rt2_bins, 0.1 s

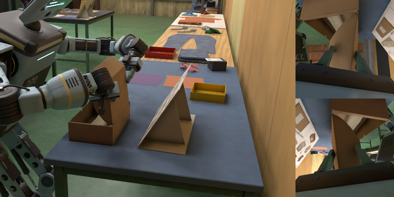R 474 -175 191, -17 77 -62, -93 -32 -15, 58. L 483 92 195, -22 -76 -61, 91 -39 15, 57. Base. Camera 813 -1401 662, -13 93 -34, 99 15 3

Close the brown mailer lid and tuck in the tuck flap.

0 124 128 127 128 121 128 122 125 127 127 128 122 128 123 128 128 128
